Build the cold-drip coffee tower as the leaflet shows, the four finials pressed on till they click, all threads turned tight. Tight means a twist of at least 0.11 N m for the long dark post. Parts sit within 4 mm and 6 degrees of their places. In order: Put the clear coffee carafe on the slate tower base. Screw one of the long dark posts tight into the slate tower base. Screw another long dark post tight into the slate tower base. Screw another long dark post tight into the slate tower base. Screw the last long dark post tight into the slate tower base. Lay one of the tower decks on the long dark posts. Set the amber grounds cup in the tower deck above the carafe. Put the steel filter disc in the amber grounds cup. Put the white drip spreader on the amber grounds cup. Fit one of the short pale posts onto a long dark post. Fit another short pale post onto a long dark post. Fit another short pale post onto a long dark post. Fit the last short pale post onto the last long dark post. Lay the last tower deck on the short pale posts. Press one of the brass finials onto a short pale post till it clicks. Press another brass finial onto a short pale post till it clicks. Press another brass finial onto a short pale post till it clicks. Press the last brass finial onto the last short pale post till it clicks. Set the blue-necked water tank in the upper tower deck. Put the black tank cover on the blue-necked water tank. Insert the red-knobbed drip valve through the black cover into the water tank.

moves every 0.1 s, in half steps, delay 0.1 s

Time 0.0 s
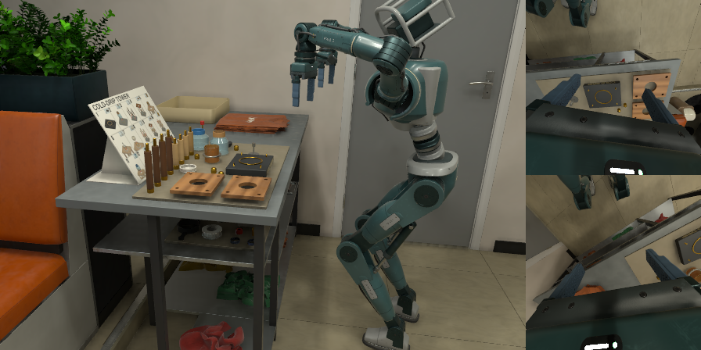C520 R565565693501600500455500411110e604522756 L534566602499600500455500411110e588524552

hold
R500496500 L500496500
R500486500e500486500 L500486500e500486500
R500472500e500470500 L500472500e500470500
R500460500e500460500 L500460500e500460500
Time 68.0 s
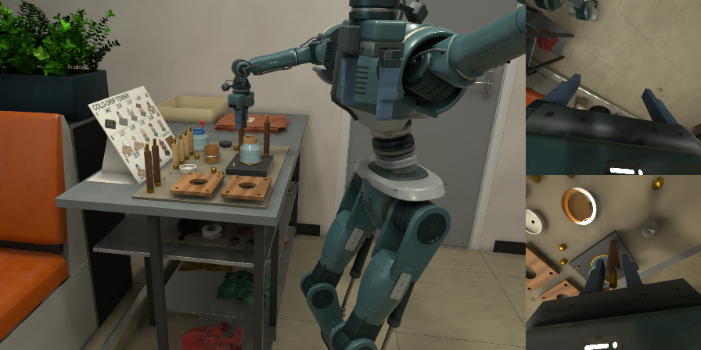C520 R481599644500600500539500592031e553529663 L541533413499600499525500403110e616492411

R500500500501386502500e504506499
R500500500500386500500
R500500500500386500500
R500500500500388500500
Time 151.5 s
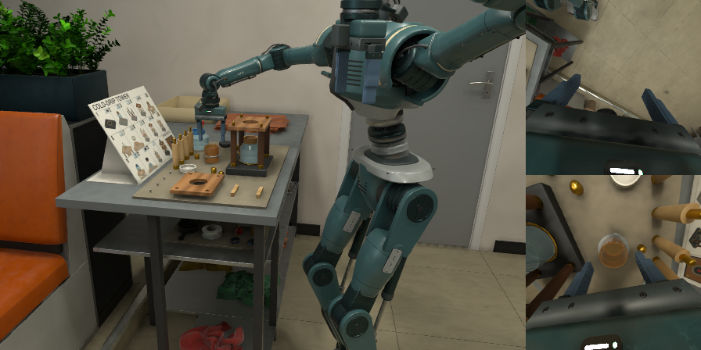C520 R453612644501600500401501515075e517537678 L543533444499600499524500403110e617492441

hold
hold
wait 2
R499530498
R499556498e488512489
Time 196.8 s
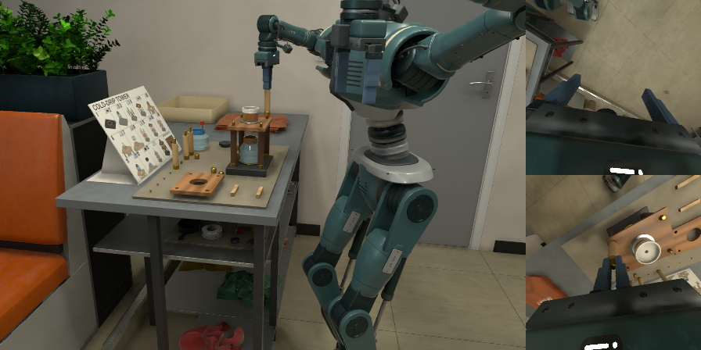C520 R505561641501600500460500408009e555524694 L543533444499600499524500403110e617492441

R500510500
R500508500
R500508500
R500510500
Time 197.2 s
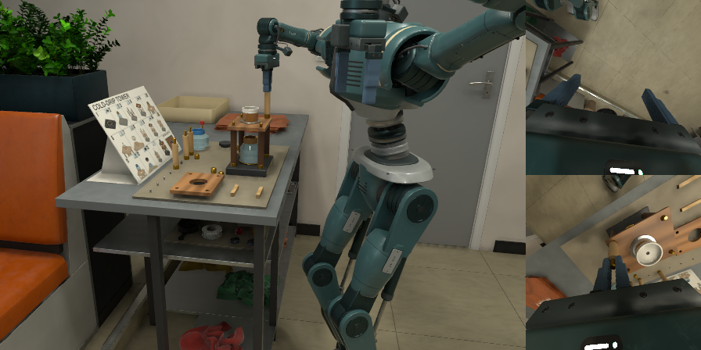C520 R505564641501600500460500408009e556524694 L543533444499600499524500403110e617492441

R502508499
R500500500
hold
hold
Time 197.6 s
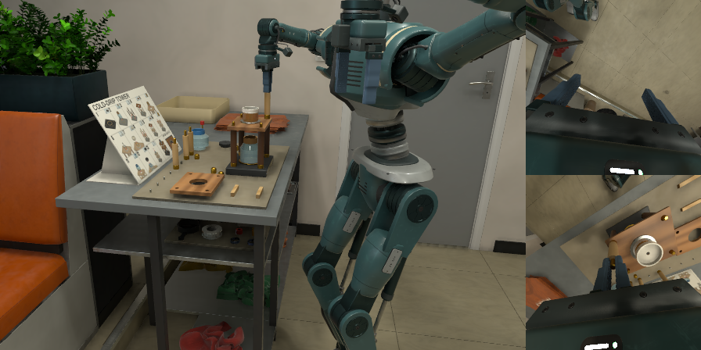C520 R505564641501600500460500408009e556524694 L543533444499600499524500403110e617492441

hold
hold
hold
R500500500500500500515
hold
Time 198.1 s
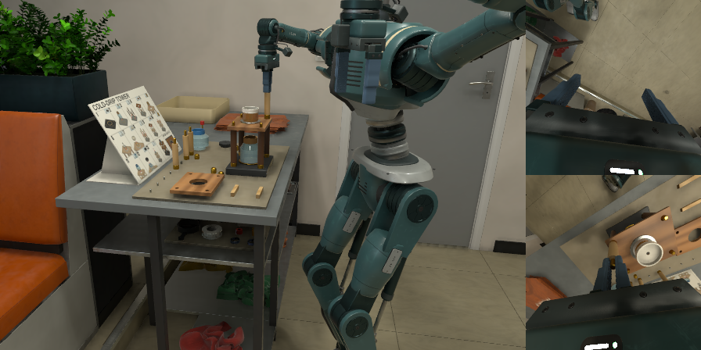C520 R505564641501600500460500408009e556524694 L543533444499600499524500403110e617492441

hold
hold
hold
hold
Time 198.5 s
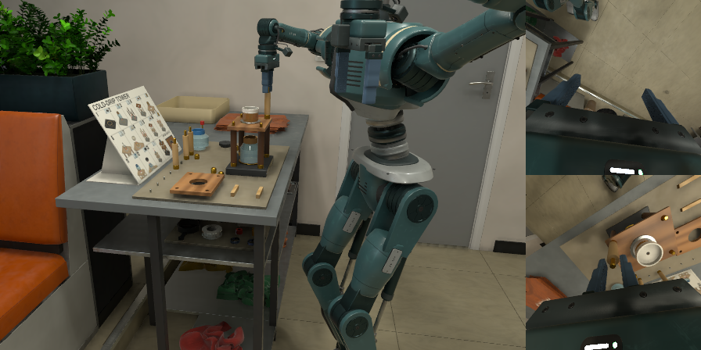C520 R505564641501600500460500408024e556524694 L543533444499600499524500403110e617492441

R499498498
R490486498
R475478495500500500506
R446492488
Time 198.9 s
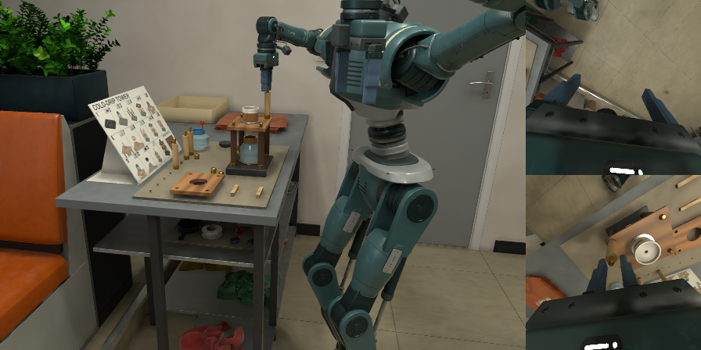C520 R503562640501600500460500408024e555524694 L543533444499600499524500403110e617492441

R418514482
R401530477
R396536477
R396540477
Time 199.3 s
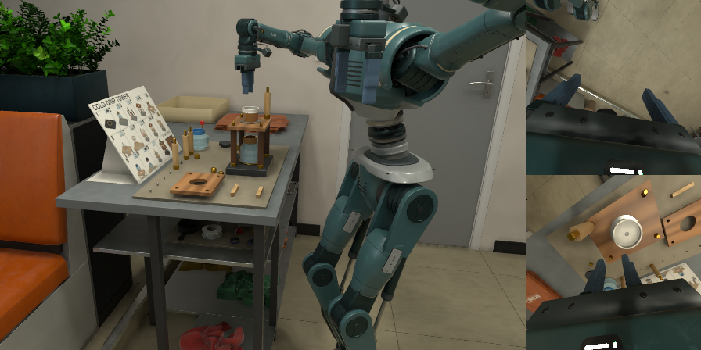C520 R485565636502600500460500408030e538525690 L543533444499600499524500403110e617492441

R396540477
R394540478e426516457
R394540478500498503500e429514452
R393540477e429510445
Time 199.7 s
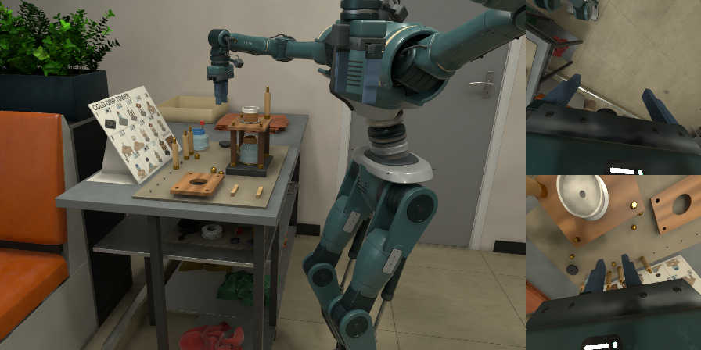C520 R462574631502600499460500408030e520529681 L543533444499600499524500403110e617492441

R394540478e431514438
R394538478
R396540477501500504500
R404546481
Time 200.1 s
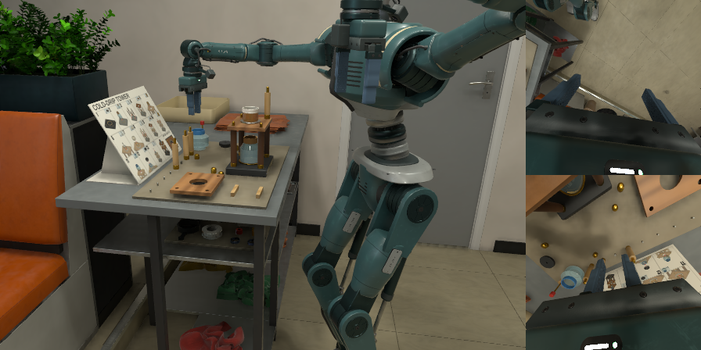C520 R438583625502600499460500408030e504532667 L543533444499600499524500403110e617492441

R419550483
R446550490
R471546496
R490528500
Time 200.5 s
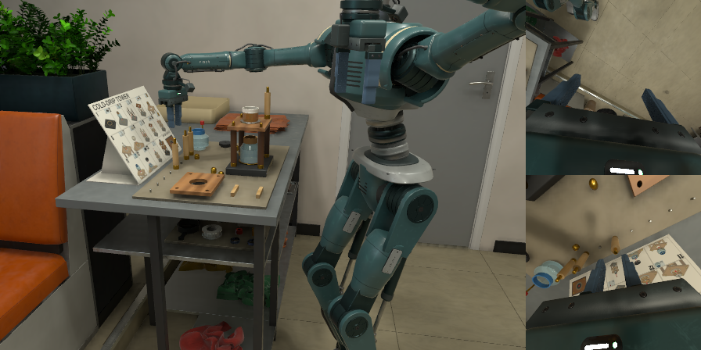C520 R423595622501600500460500408030e493537649 L543533444499600499524500403110e617492441

R498510501
R498500501
hold
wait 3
R502520496
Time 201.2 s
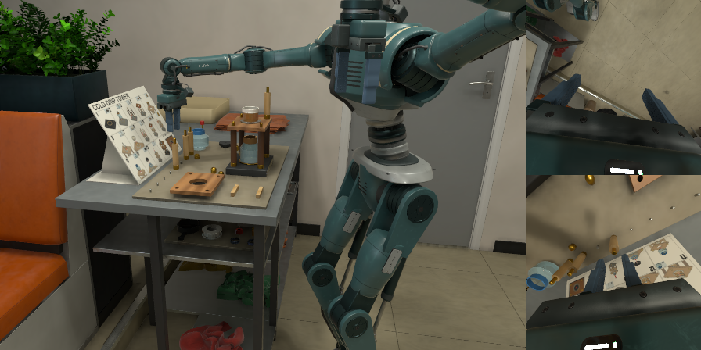C520 R423597622500600500460500408030e494538649 L543533444499600499524500403110e617492441

R502540493
R502544496502502499500
R502538499
R499530498500500500500
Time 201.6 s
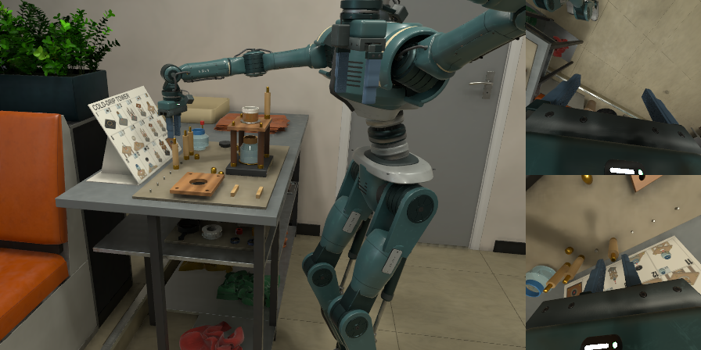C520 R423603621501600500460500408030e493540648 L543533444499600499524500403110e617492441

R498522501
R500512500
hold
hold
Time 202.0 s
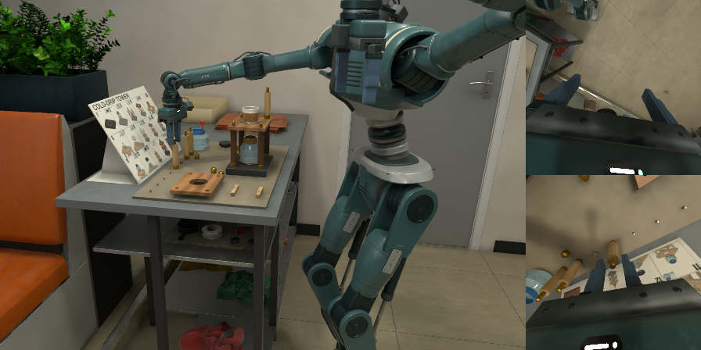C520 R423608621501600500460500408030e493542647 L543533444499600499524500403110e617492441

R500498500500500500470
hold
hold
hold
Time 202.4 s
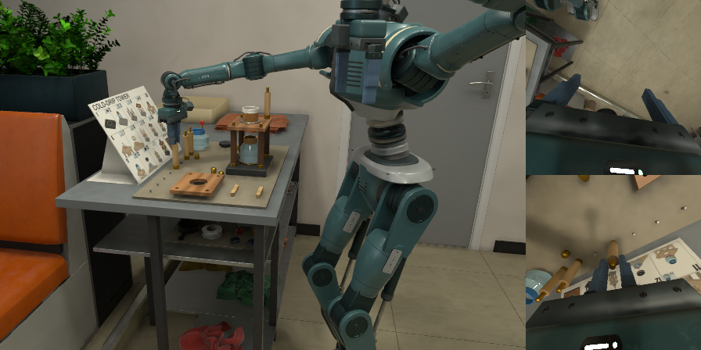C520 R423608621501600500460500408016e493542647 L543533444499600499524500403110e617492441

hold
hold
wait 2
R500482500
R500458500
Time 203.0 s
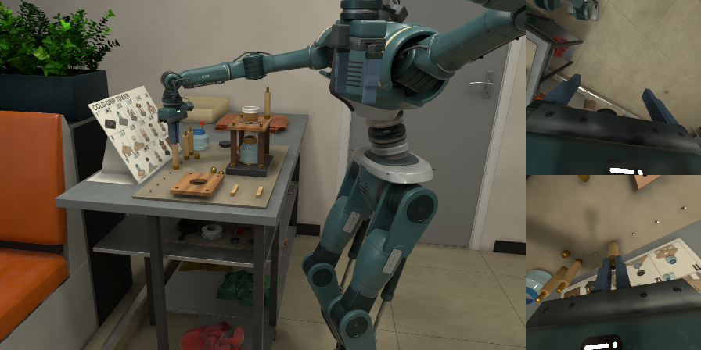C520 R423608621501600500460500408009e493542647 L543533444499600499524500403110e617492441

R500430500
R501408502
R504388499
R510380497
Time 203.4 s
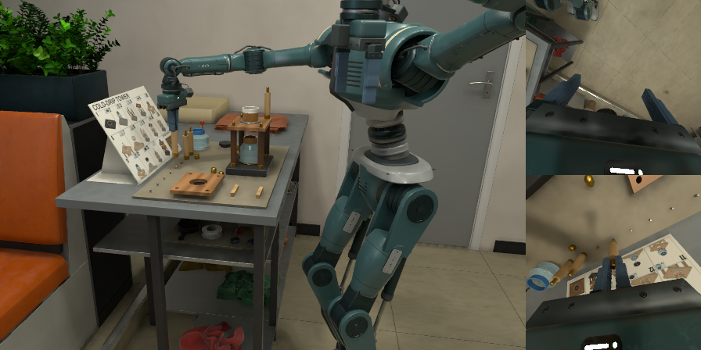C520 R423593621500600500460500408009e493536649 L543533444499600499524500403110e617492441

R538388492499500498500
R570404487
R597434483
R614460479
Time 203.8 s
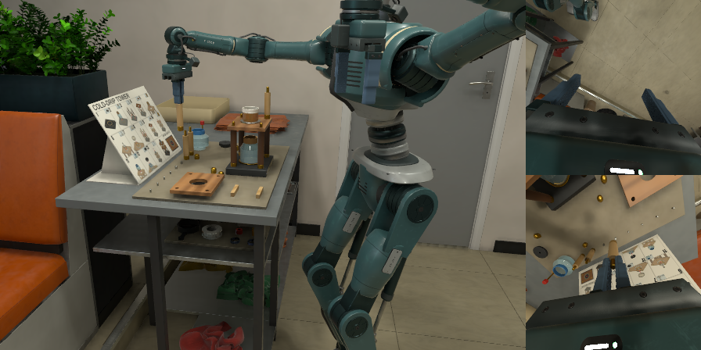C520 R434567619500600500460500408009e499527660 L543533444499600499524500403110e617492441

R623474477
R625476475
R625476475
R626476477
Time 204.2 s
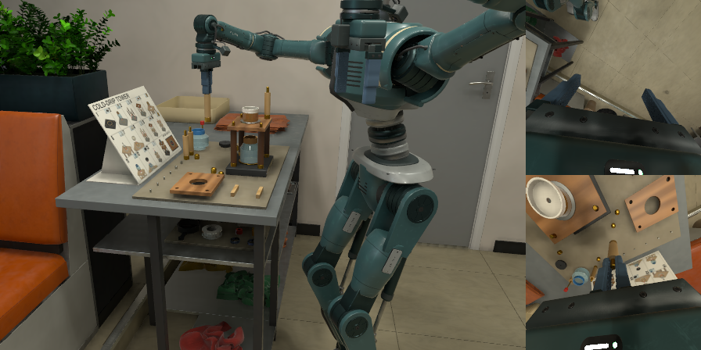C520 R458561615500600500460500408009e506527669 L543533444499600500524500403110e617492441

R626476477e535488533
R622476478e527484524
R612484478e520490518
R597496480e513492510
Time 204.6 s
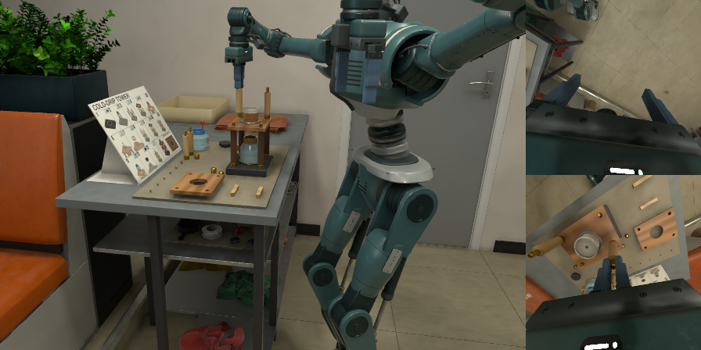C520 R485555610499600500460500408009e514524676 L543533444499600499524500403110e617492441

R567516487
R538530492
R516524495
hold
